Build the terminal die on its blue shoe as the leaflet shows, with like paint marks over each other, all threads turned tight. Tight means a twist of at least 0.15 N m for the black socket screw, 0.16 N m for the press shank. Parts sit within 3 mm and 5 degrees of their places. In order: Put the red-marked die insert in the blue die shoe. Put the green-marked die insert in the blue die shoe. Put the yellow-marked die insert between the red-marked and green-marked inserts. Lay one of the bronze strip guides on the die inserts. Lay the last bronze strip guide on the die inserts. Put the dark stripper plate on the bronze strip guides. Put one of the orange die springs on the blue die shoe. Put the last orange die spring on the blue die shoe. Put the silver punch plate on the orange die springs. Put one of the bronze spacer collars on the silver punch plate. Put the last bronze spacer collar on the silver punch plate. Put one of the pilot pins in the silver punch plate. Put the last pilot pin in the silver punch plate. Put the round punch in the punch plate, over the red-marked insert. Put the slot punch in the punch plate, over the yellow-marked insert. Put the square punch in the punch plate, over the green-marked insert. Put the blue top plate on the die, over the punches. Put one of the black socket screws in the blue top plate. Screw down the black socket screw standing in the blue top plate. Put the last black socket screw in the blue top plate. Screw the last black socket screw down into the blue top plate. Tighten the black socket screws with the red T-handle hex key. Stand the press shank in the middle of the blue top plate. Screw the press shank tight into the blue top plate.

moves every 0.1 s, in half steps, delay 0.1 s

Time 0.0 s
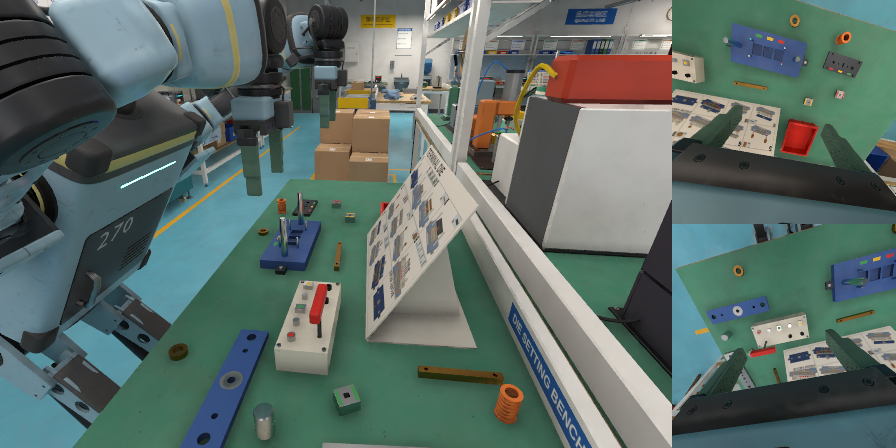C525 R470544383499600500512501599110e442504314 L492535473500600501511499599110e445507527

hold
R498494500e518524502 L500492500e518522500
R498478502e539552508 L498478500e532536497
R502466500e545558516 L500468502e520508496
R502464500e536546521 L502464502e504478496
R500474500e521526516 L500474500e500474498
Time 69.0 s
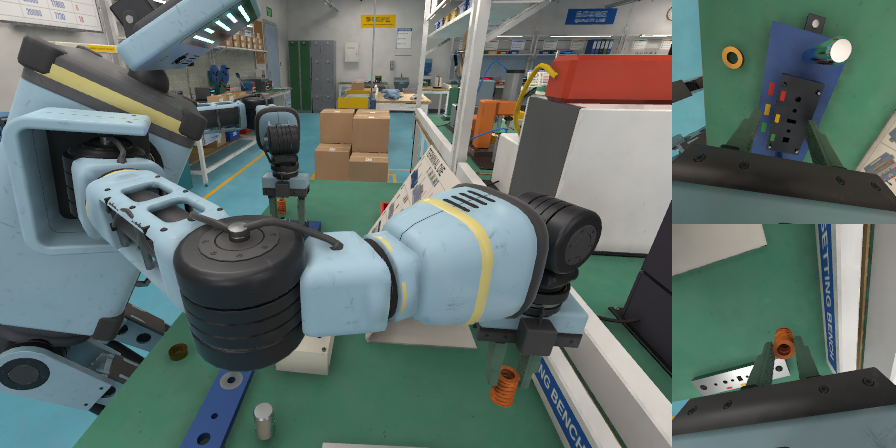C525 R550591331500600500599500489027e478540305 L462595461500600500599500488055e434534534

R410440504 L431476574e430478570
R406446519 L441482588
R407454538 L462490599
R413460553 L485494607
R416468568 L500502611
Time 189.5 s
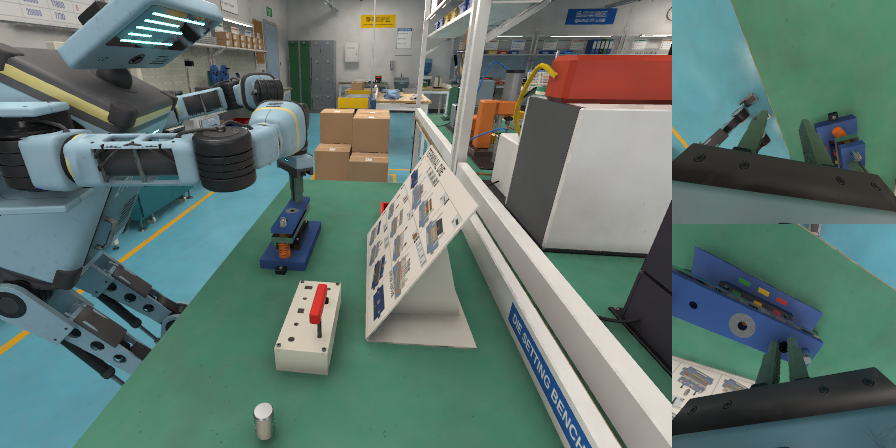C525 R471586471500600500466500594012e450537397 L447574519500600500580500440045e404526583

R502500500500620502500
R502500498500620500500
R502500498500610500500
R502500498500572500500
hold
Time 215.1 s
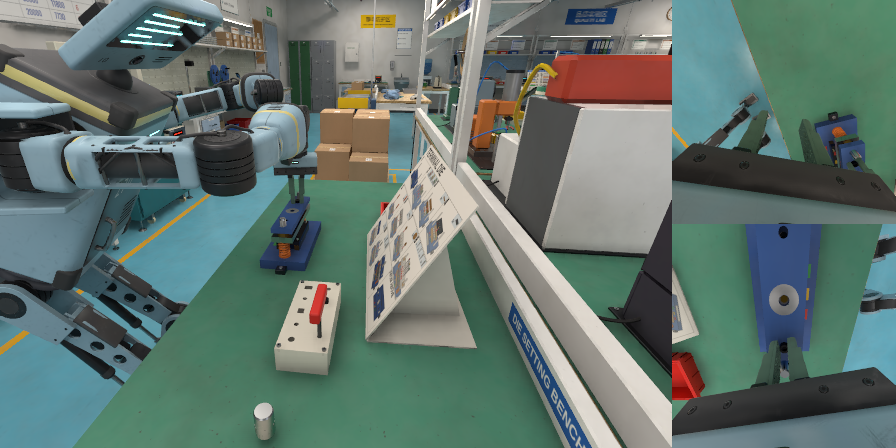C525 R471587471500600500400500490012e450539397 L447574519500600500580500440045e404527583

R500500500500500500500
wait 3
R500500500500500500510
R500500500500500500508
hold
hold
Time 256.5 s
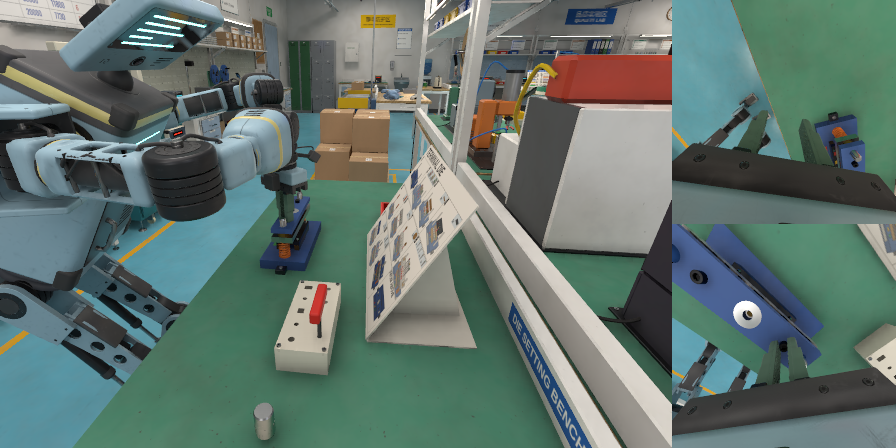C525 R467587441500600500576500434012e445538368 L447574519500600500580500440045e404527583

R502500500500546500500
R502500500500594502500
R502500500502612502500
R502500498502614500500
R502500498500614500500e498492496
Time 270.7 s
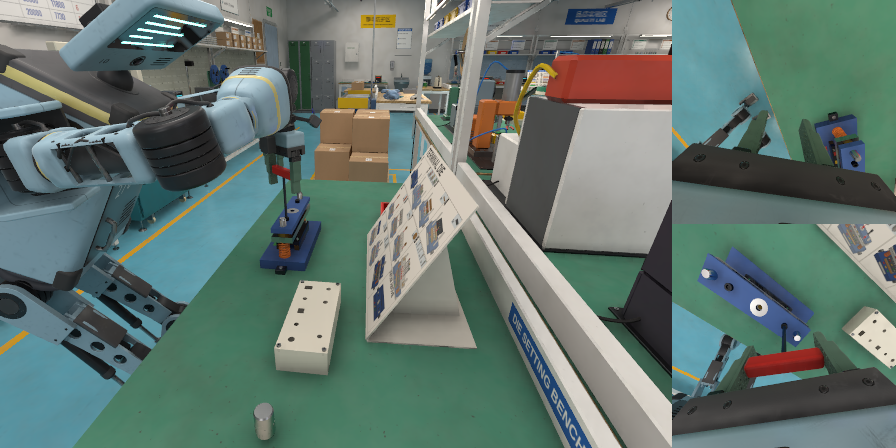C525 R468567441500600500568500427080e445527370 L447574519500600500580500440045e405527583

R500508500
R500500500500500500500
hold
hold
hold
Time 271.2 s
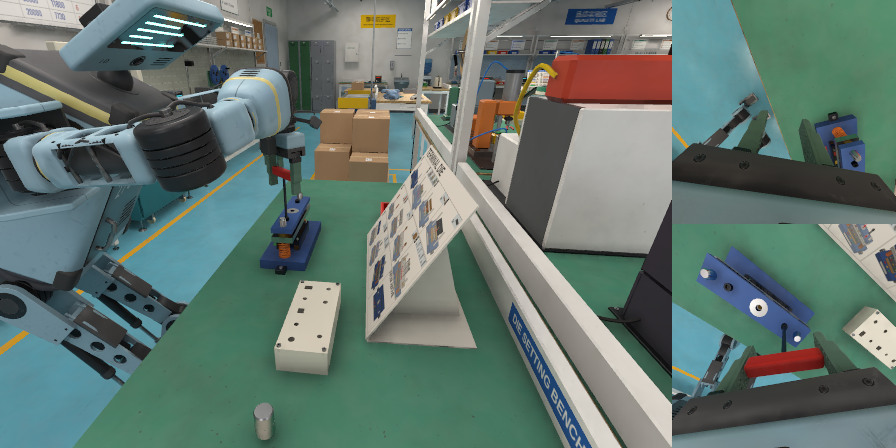C525 R468567441500600500568500427080e445527370 L447574519500600500580500440045e405527583

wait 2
R502500500
R502498500
R500494500
R500498498
R498504498
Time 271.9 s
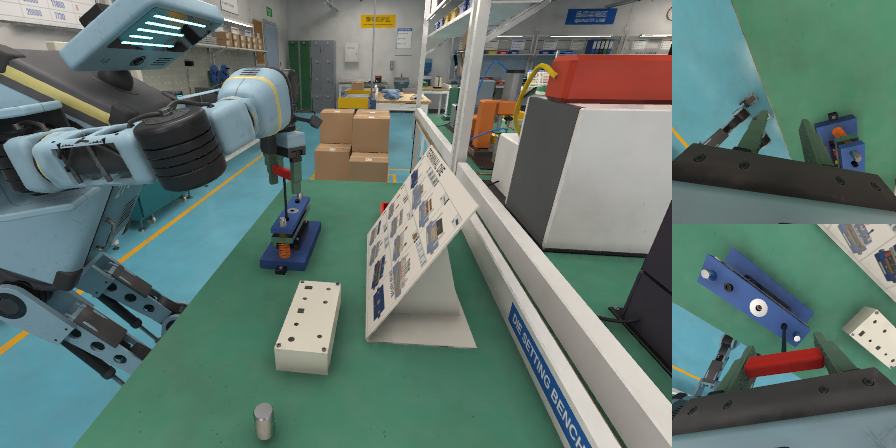C525 R468566441500600500568500427080e445527370 L447574519500600500580500440045e405527583

R498508498
R500510500
R500500500500500500500
hold
hold
hold
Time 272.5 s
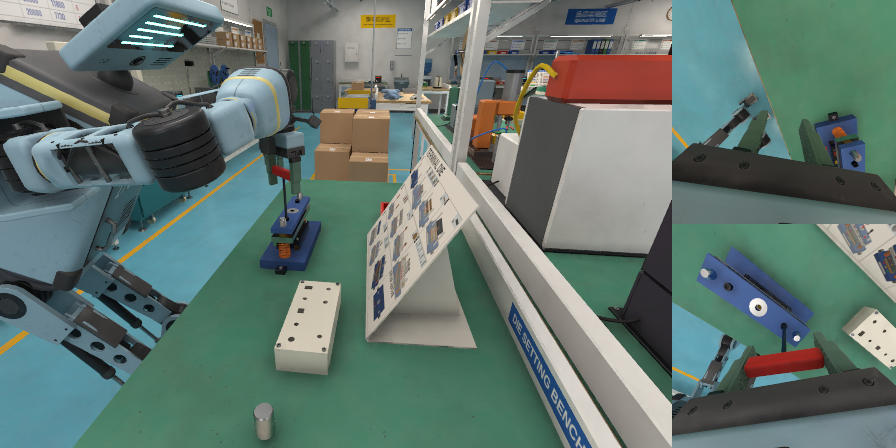C525 R468567441500600500568500427080e445527369 L447574519500600500580500440045e405527583

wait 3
R500498500
R500496500500498500500
hold
R500498500500496500500
hold
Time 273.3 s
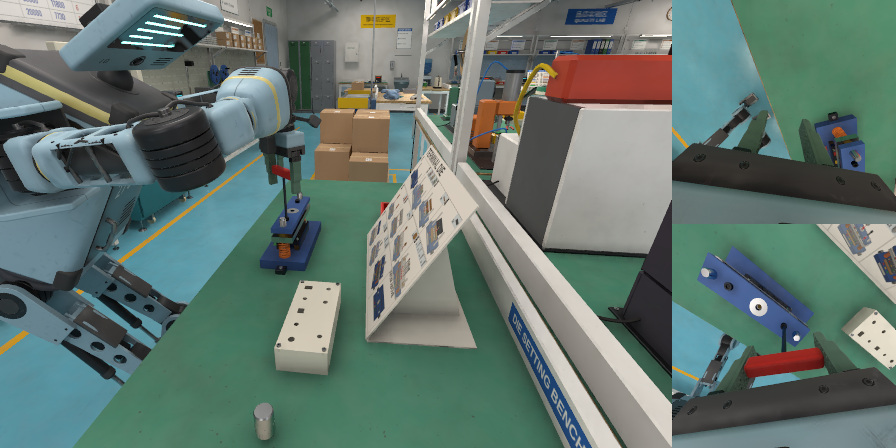C525 R467566441500600500569500428080e445527369 L447574519500600500580500440045e405527583

R500500500500496500500
hold
R500500500500496500500
R500500500500496500500
R500500502500496500500
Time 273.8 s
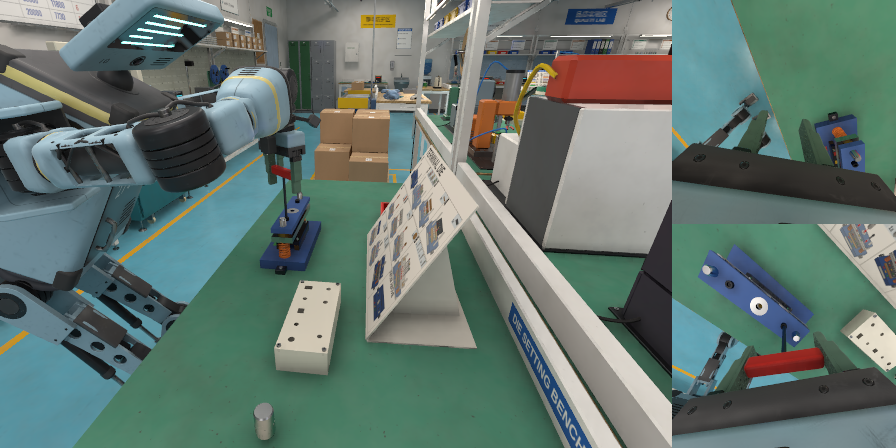C525 R467566441500600500572500431080e445527369 L447574519500600500580500440045e405527583

R500500502500496500500
R500500500500496500500
R500500500500496500500
hold
R500502500500498500500
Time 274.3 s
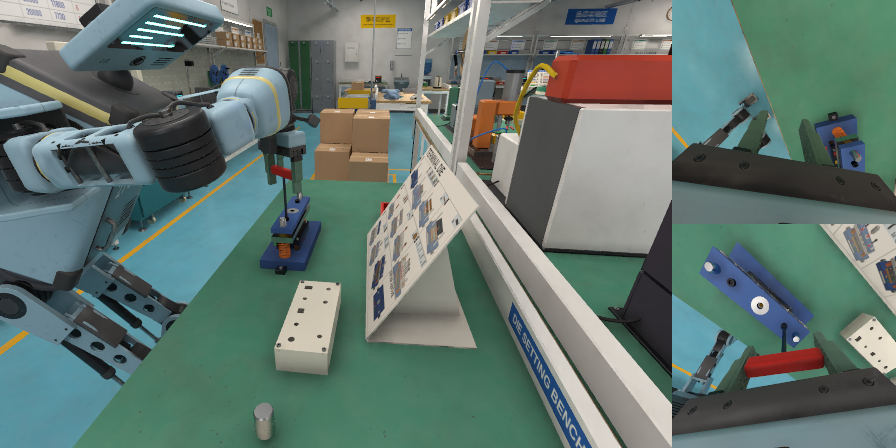C525 R468566441500600500574500433080e445527370 L447574519500600500580500440045e405527583

R500504500
R500508500
R500508500
R500500500
hold
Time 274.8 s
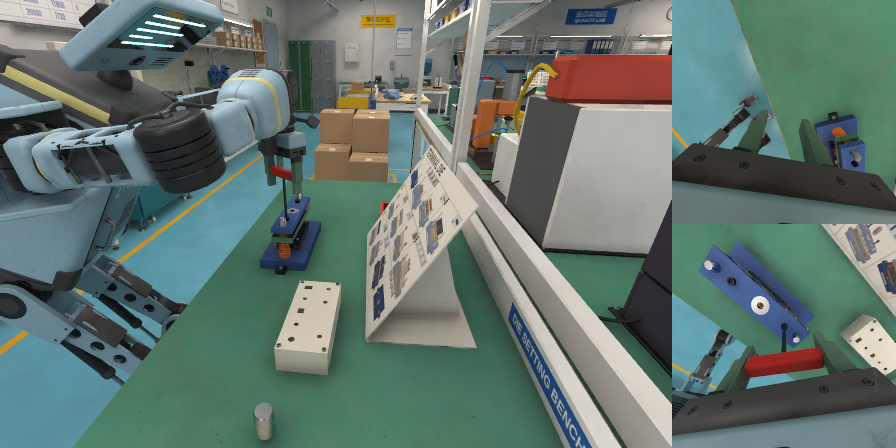C525 R467567441500600500575500434080e445528370 L447574519500600500580500440045e405527583

hold
hold
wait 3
R500498500
R500494500
hold
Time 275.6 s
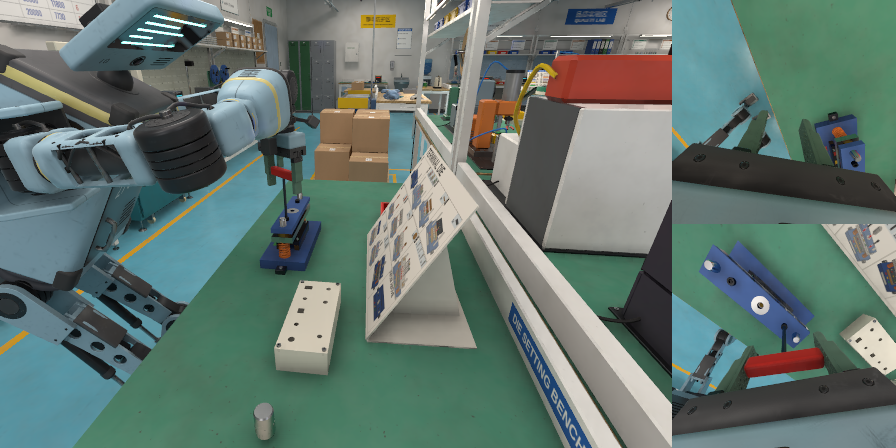C525 R467567441500600500575500434080e445527370 L447574519500600500580500440045e405527583

R500496500500502500500
R500500500500504500500
R500500500500504500500
R500500500500504500500
R500500500500504500500
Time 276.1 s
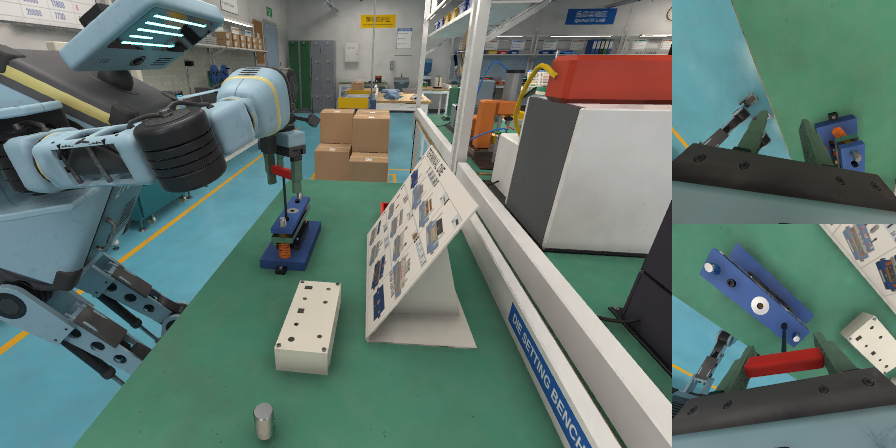C525 R467566441500600500573500432080e445527370 L447574519500600500580500440045e405527583

R500500500500504500500
R500500500500504500500
R500500500500504500500
R500500500500504500500
hold
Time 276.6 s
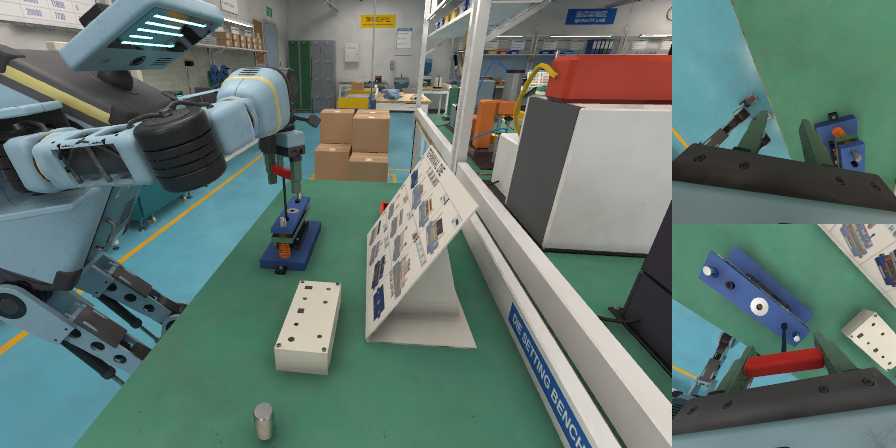C525 R467566441500600500570500429080e445527370 L447574519500600500580500440045e405527583

R500498500500504500500
hold
R500500500500504500500
R500500500500504500500
R500500500500504500500
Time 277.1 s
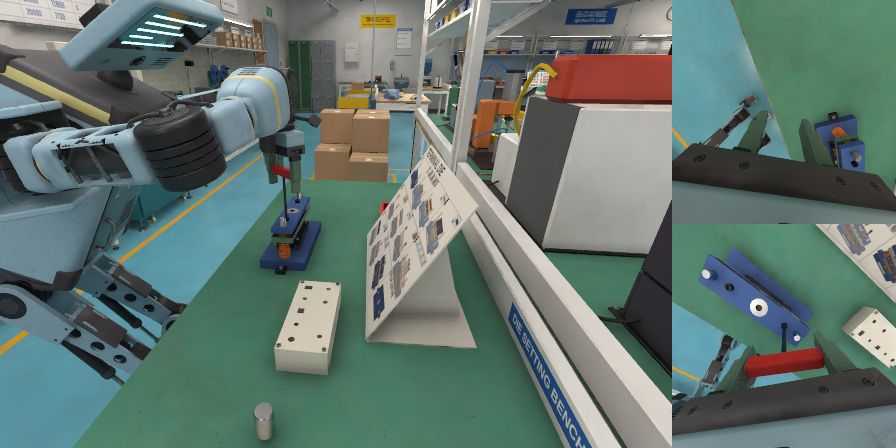C525 R467566441500600500568500427080e445527370 L447574519500600500580500440045e405527583

R500500500500504500500
R500500500500504500500
R500500500500504500500
hold
R500500500500504500500
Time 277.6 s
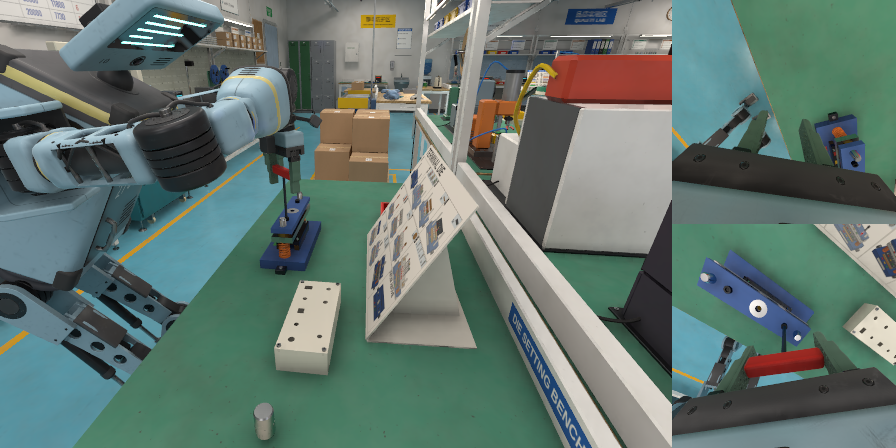C525 R467566441500600500565500424080e445527370 L447574519500600500580500440045e405527583

hold
R500500500500504500500
R500500500500504500500
R500502500
R500506500500502500500
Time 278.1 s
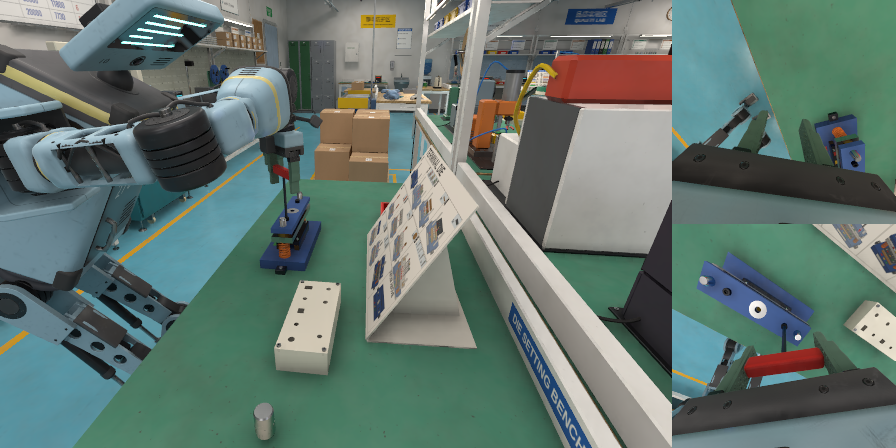C525 R468566441500600500563500422080e445527370 L447574519500600500580500440045e405527583

R500508500
R500508500
R500508500
R500500500
hold
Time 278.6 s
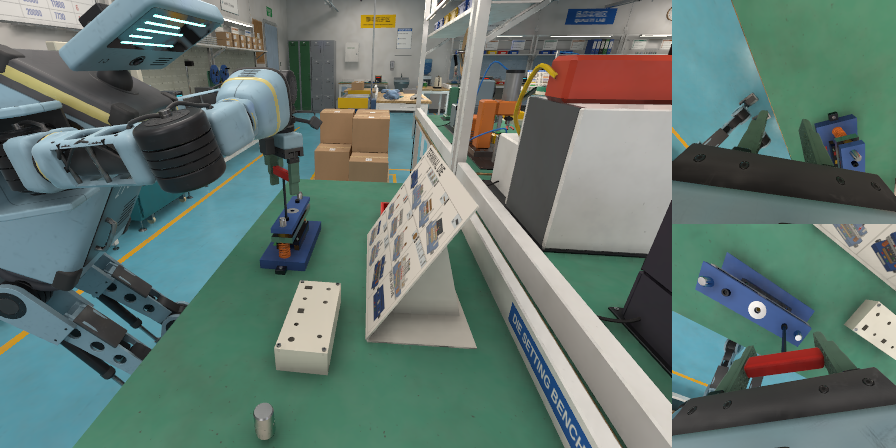C525 R467567441501600500562500422080e445528370 L447574519500600500580500440045e405527583

hold
hold
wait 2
R500500500500502500500
R500502500500514502500
R500502500500524502500
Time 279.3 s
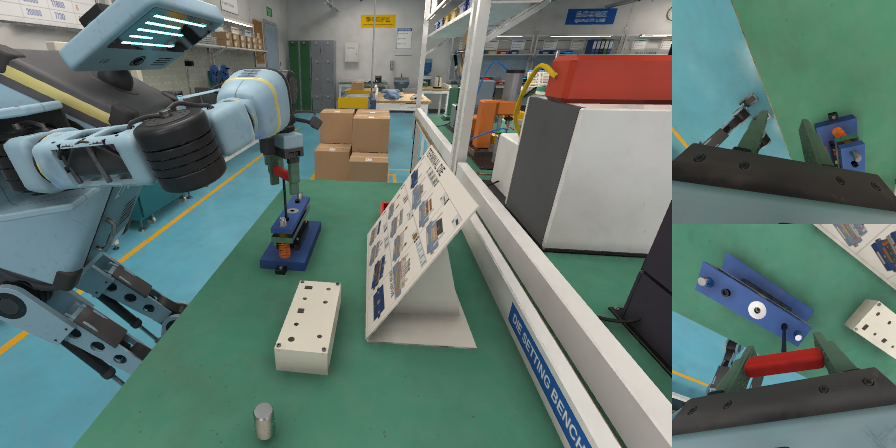C525 R467567441500600500561500420080e445527370 L447574519500600500580500440045e405527583

R500504500500528500500
R500504500500530500500
R500504500500530500500
R500504500500528502500
R500504500500528502500
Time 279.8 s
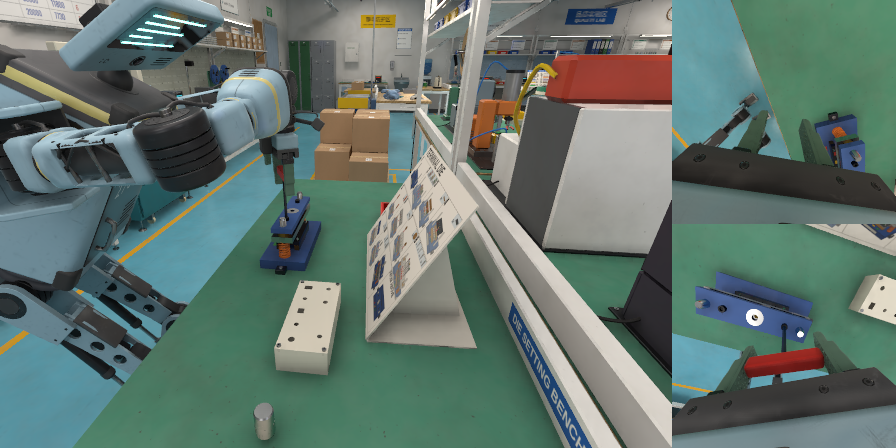C525 R467567441500600500537500407080e445527370 L447574519500600500580500440045e405527583

R500504500500530500500
R500500500500530500500
R500500500500528500500
R500502500500528500500
R502504500502530500500
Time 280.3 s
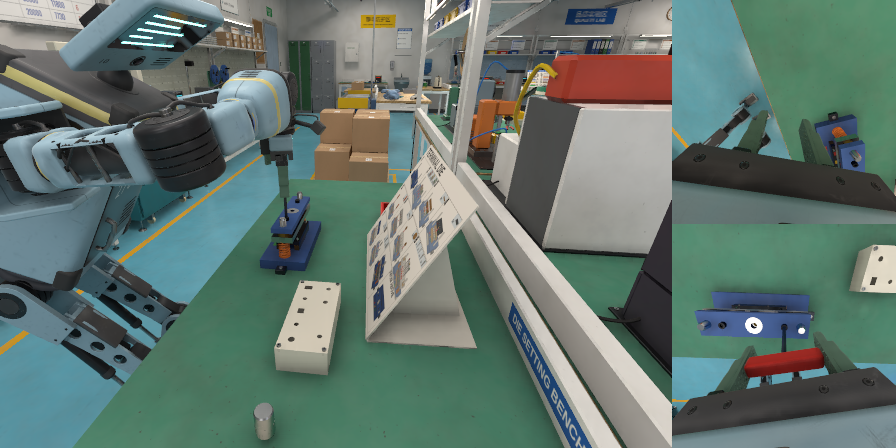C525 R468568441500600500512500401080e445527370 L447574519500600500580500440045e405527583

R502506500500524502500
R500500500500492500500
hold
hold
hold
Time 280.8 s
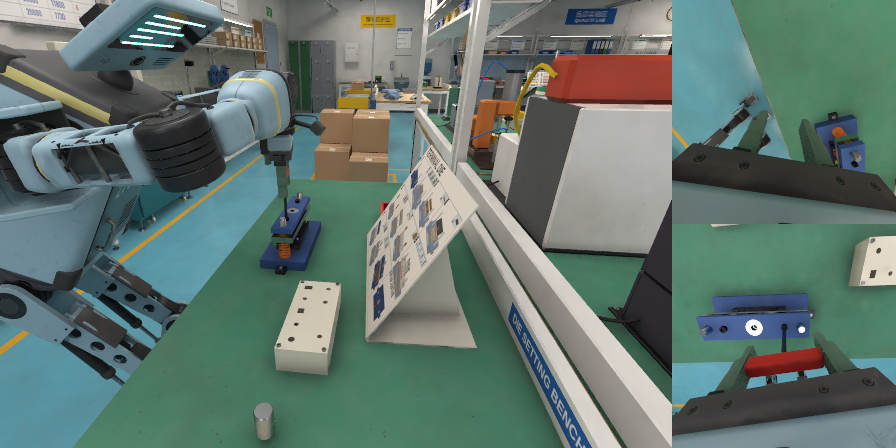C525 R468568441500600500508500400080e445527369 L447574519500600500580500440045e405527583

hold
R500498500500494500500
R500496500500488500500
R500488500
R500480502500494500500
R499476514500484500500
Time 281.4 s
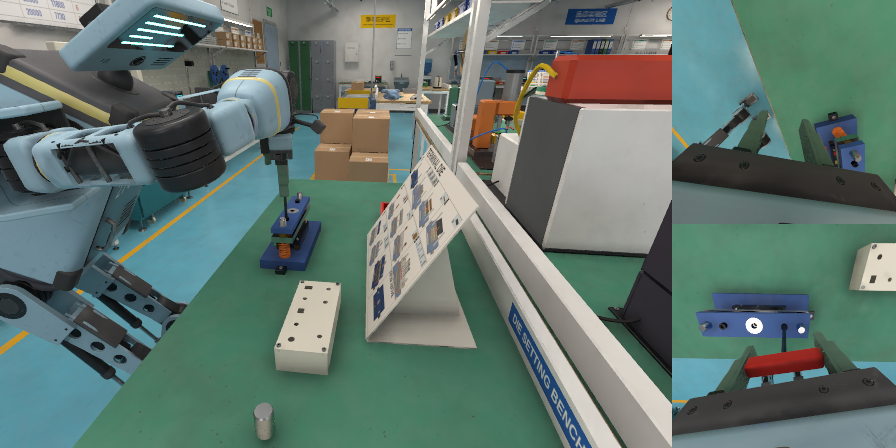C525 R468566441500600500513500401080e445526370 L447574519500600500580500440045e405527583

R501478528498470500500
R505484546498454500500
R506488560500442500500e509478551
R507492566500436498500e508472558
R505492566500434498500e508482563
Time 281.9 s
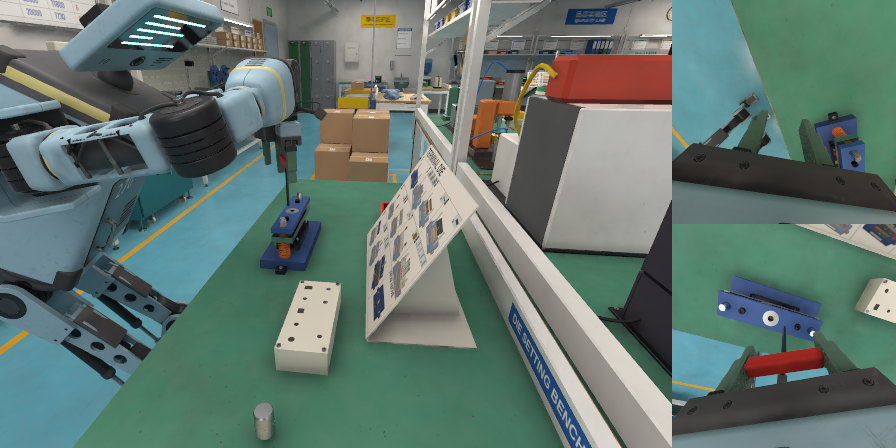C525 R468562451500600500545500411080e447523379 L448574519500600500580500440045e405528583

R504496564500438500500e508496561
R506502558500444500500e506500556
R505502548502454498500
R502508536500464498500
R502508522500478500500
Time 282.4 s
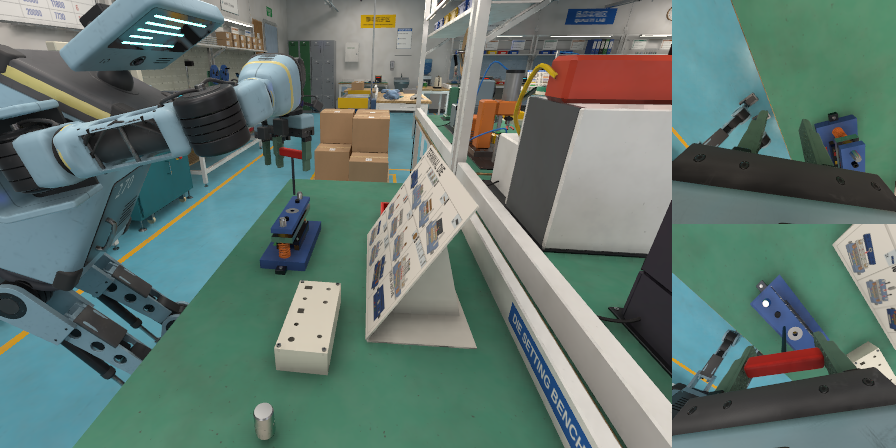C525 R470561468500600500586500449080e449521396 L447574519500600500580500440045e405528583

R501510512500490500500
R500508504502496500500
hold
R500500500500500500500
hold
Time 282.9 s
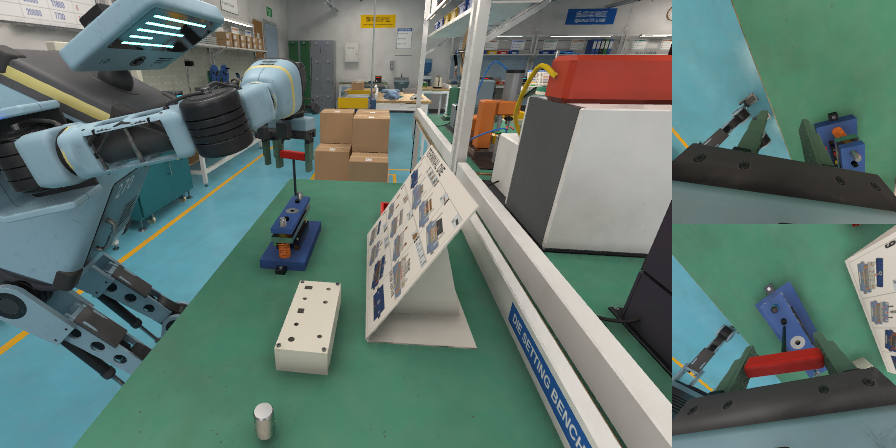C525 R470563470500600500590500457080e449522397 L447574519500600500580500440045e405528583

hold
hold
hold
R502500502
R505502506
R505506506
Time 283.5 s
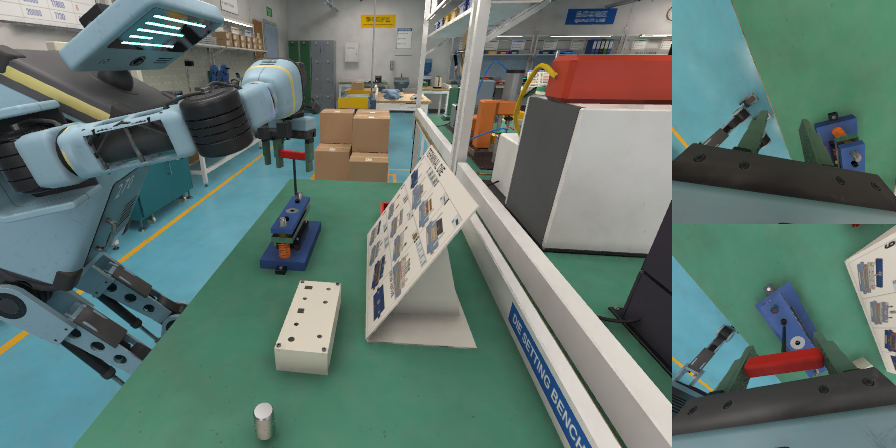C525 R471563470500600500590500456080e449522398 L447574519500600500580500440045e405528583

R502510504
R502510504
R500510502
R500510500
R500510500
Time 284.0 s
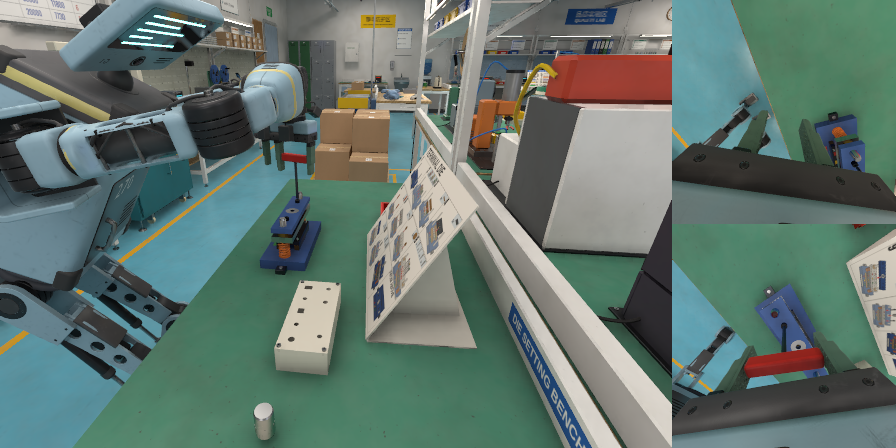C525 R471566471500600500590500457080e449524399 L447574519500600500580500440045e405528583

R500510500
R500510500
hold
R500500500
hold
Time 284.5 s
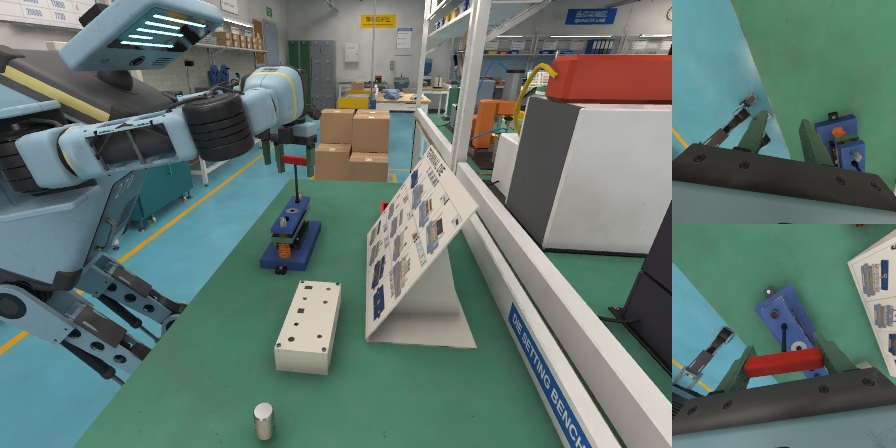C525 R471567471500600500590500456080e449524399 L447574519500600500580500440045e405528583

hold
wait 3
R502500500500504500500
R502502500500516500500
R502504500500526500500
R500504500500528500500
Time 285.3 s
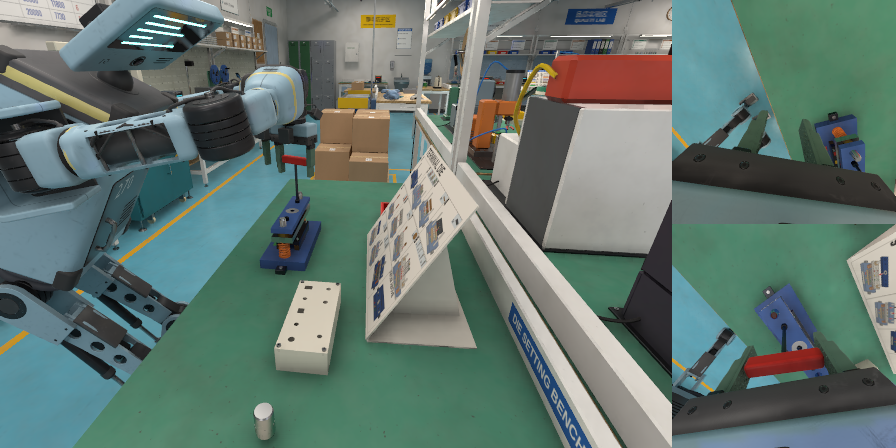C525 R471567471500600500588500452080e449524399 L447574519500600500580500440045e405528583

R500504500500528500500
R502504500500530500500
R502504500500530500500
R502502500500528500500
R500502500500528500500
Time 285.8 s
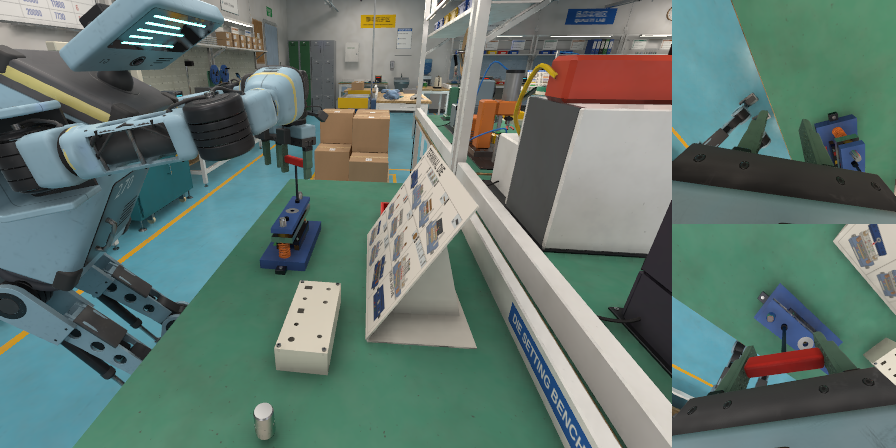C525 R471568471500600500571500430080e449524399 L447574519500600500580500440045e405528583

R500504500500530498500
R500504500500530500500
R502506500500530500500
R502504500500528500500
R500500500500498500500
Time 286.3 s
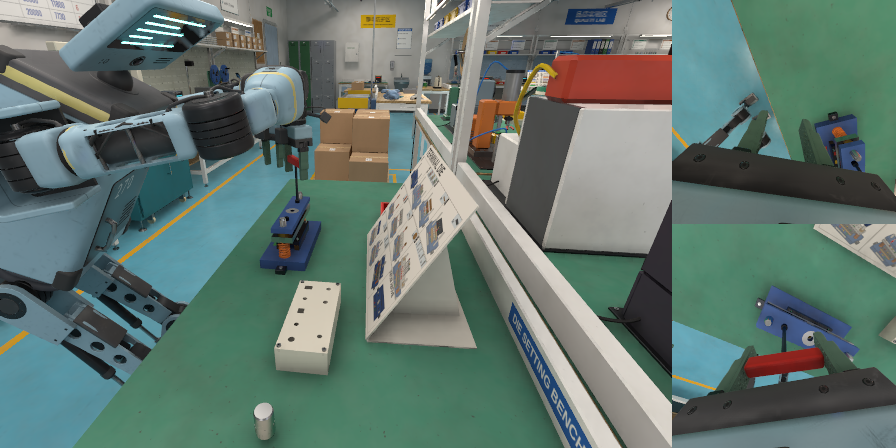C525 R471568471500600500549500413080e449524399 L447574519500600500580500440045e405528583

hold
hold
hold
hold
R500498500500494500500
R500496500500488500500
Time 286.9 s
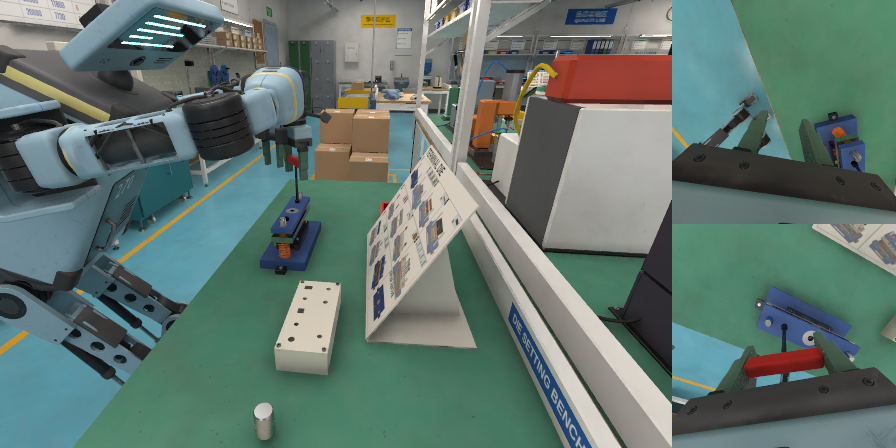C525 R471568471500600500552500414080e449524398 L447574519500600500580500440045e405528583

R500488500
R502482496
R504480476500502500500
R509484453500504500500
R515486426500512502500
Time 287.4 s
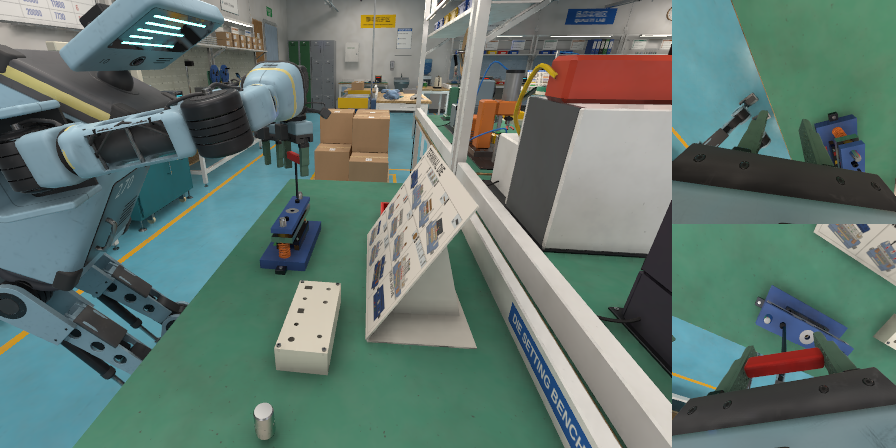C525 R472564468500600500555500417080e449522394 L447574519500600500580500440045e405528583

R517490406500518502500
R518492398500522500500
R517496394498522500500
R515498394498522500500
R515502394500522500500
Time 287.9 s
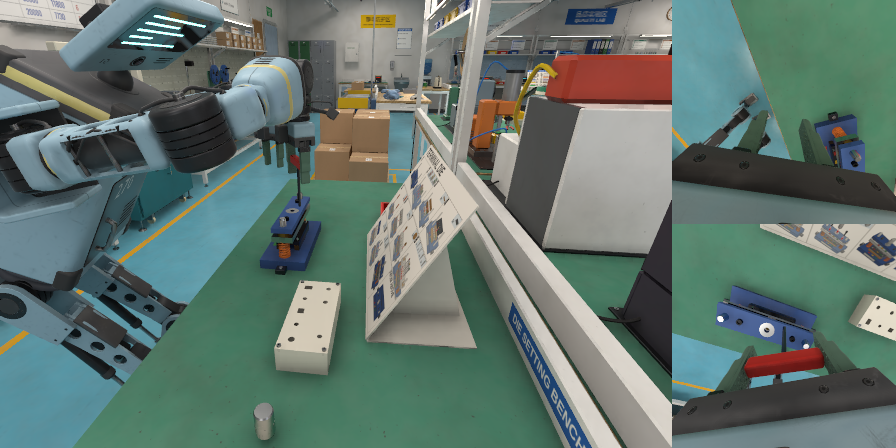C525 R476562445500600500542500409080e446523376 L447574519500600500580500440045e405528583

R517504394500522500500e468506421
R517508394500522500500e464504425
R515510394500522500500
R515512394500524500500
R516514396498524502500
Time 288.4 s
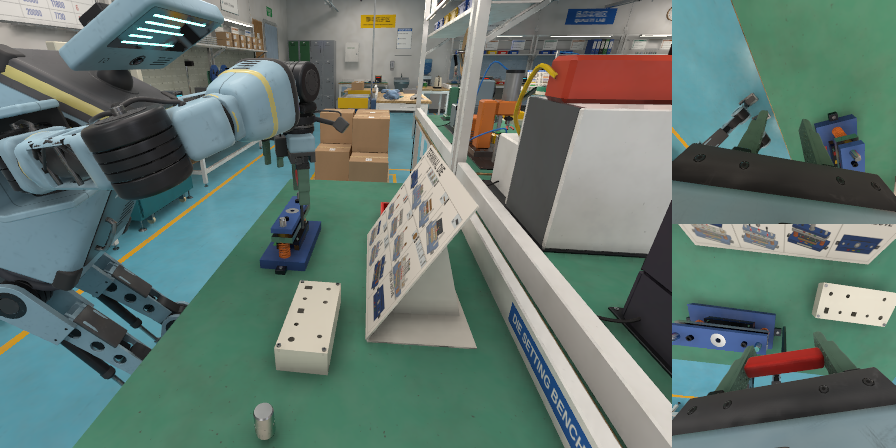C525 R480564416500600500522500402080e437525354 L447574519500600500580500440045e404527583

R516516396498522500500
R517522394500522500500
R518524396500522500500
R518526398500522500500
R518530400500520500500
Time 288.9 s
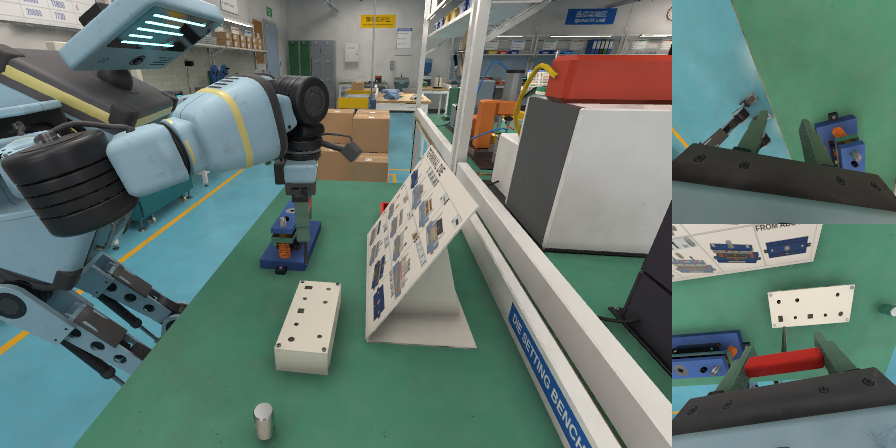C525 R485570384500600500498500400080e424531338 L447574519500600500580500440045e404527583

R519532406498516498500e471506471
R518530416498508498500
R513528432
R511526449
R509522469
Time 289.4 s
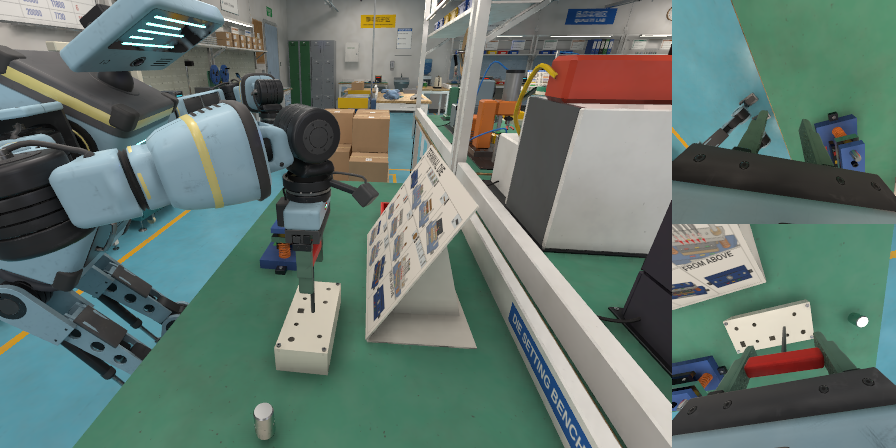C525 R488577363500600500489500401080e419533333 L447574519500600500580500440045e405528583

R504514483
R501508494
R500502498
hold
hold
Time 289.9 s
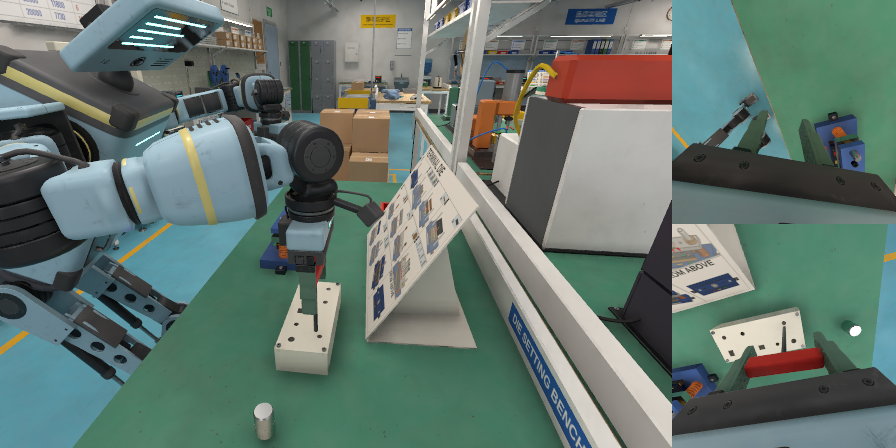C525 R489581359500600500489500401080e418535332 L447574519500600500580500440045e405528583

hold
R502500500
R506502499
R506506499500502500500
R506508499
R504510500
R502510500
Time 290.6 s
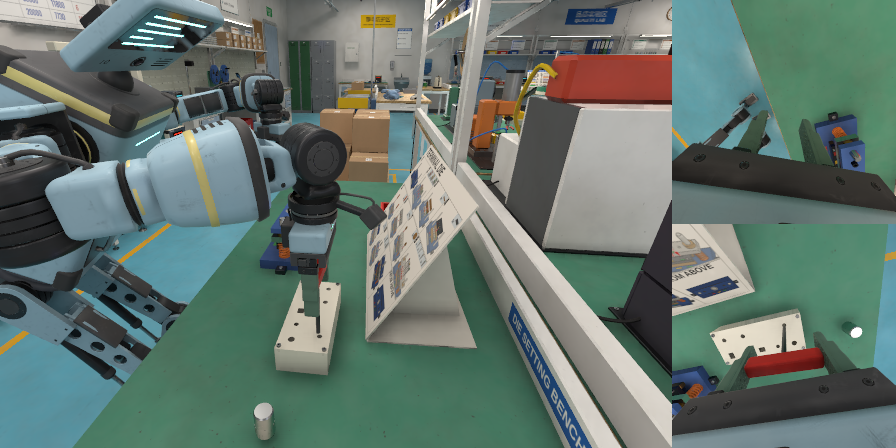C525 R491582358500600500488500401080e419535333 L447574519500600500580500440045e405528583

R500510500
R500512500
R500512500
R500512500
R500510500
